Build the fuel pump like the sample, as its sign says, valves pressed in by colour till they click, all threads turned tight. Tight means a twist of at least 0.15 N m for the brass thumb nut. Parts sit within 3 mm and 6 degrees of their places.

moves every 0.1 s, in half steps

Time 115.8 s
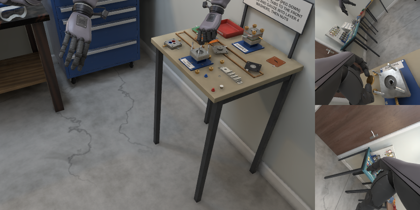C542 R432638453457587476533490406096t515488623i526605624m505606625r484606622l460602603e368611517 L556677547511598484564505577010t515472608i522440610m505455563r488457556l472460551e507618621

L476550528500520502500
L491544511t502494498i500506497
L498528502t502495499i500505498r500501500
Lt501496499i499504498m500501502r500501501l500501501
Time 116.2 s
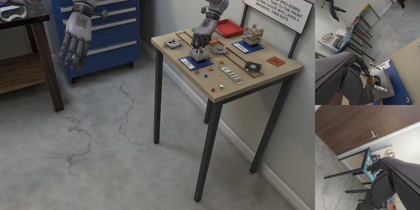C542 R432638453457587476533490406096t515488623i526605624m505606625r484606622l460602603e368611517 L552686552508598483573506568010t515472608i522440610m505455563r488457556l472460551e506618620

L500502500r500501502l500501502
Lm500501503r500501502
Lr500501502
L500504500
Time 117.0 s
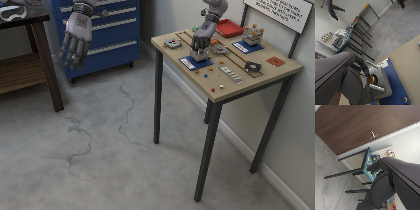C542 R432639453457587476533490406096t515488623i526605624m505606625r484606622l460602603e368611517 L552689552508598483573506568009t515472609i522440610m505456566r488459559l472461553e506618619

Lt501494497i499506497m500499499r500499498l500500499
L502502496500500500500t501493497m500499498
L504502496t501492497i499507496r500499498l500499498
L504502498500500500500m500499498
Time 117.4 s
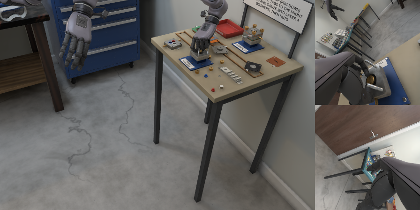C542 R432639453457587476533490406096t515488623i526605624m505606625r484606622l460602603e368611517 L552690552508598483573506568009t514471608i522440610m505455564r488458557l472460552e507618618

Lt502492497
L500500498
L498502498t502493498
Lt502494498i500506497
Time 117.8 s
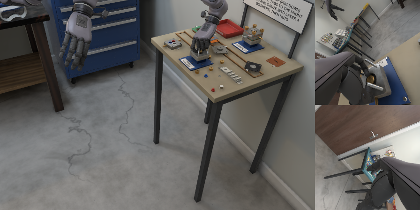C542 R432638453457587476533490406096t515488623i526605624m505606625r484606622l460602603e368611517 L552691551508598482573506568009t515472609i522440610m505455562r488457556l472460551e507618618

L500504498
Lm500500501
hold
hold
Lt501495498i500505498
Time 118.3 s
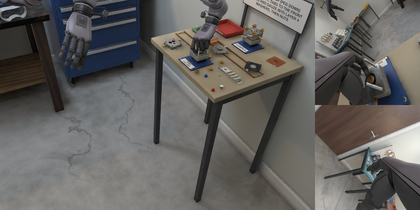C542 R432638453457587476533490406096t515488623i526605624m505606625r484606622l460602603e368611517 L552691552508598482573506568009t515472609i522440610m505455563r488457556l472460551e507618618

Lt500499499i500501499m500499500
Lt500501500i500499500m500499500
Lm500500499
Lt500502500i500498500m500501500
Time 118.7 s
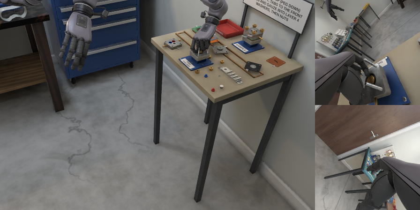C542 R432639453457587476533490406096t515488623i526605624m505606625r484606622l460602603e368611517 L552691551508598482573506568010t515472608i522439610m505455562r488457556l472460551e507618618

hold
Lt500505500i500496500m500500501
Lt500506500i500494500m500500502r500501503l500501503
Lm500501508r500502506l501502505
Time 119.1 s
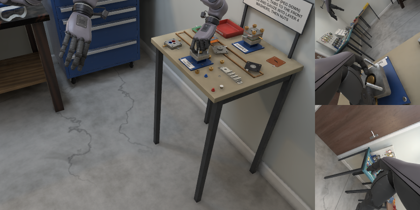C542 R432638453457587476533490406096t515488623i526605624m505606625r484606622l460602603e368611517 L552691551508598483573506568017t515477608i523434610m505456563r488458558l472460552e507618618

Li500497500r500503507l501502506
Lt501501501m500500513r500502506l500501505
Lt501497500m500499509r500501505l500501504
L498498494t501498500i500502499m500498505
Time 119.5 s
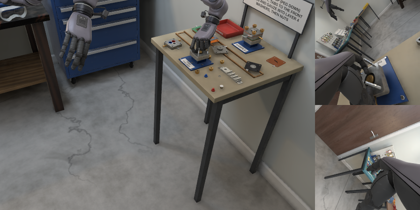C542 R432639454457587476533490406096t515488623i526605624m505606625r484606622l460602603e368611517 L552691552508598483573506568017t515477608i523433610m505459573r489460565l473462559e507618618

L497488492t501496499i500505498m500498500r500500499l500500499
L499478492t501494499i500507497m500500497r500500497l500500497
L502470496t500494499m500500497
L504468498t499500501i500496501m500499502r500500502l500500502
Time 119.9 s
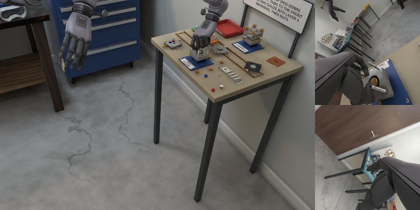C542 R432638453456587476533490406096t515488623i526605624m505606625r484606622l460602603e368611517 L551687552508598483573506568009t516472607i522439607m505458571r489460563l473462557e506618620

L504478498m500499503
Lm500499504
L498500500m500500501
hold
Li500500501
Lt500503504i500495507m500500505
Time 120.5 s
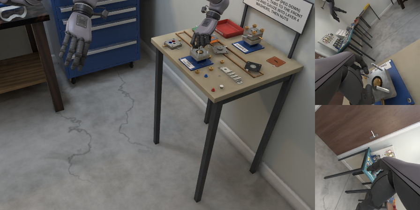C542 R432638453457587476533490406096t515488623i526605624m505606625r484606622l460602603e368611517 L552685551508598483573506568014t515474608i523433609m505457574r489460566l473462560e506618620

Lt500512512i501483515m500496522
Lt500527515i502469514m500473543
Lt500534510i503469507m500451543
Lt501524504i502481501m500441529
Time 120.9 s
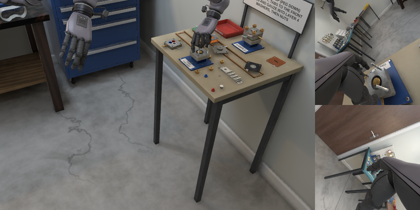C542 R433639454457587476533490406096t515488623i526605624m505606625r484606622l460602603e368611517 L552684553508598483573506568059t515498624i525403626m505445612r489460566l473462560e507618621

Lt500514499m500449513
Lt500504499i500498500m500467501
Lt500502499i500499499m500489499
Lt500501500m500498500
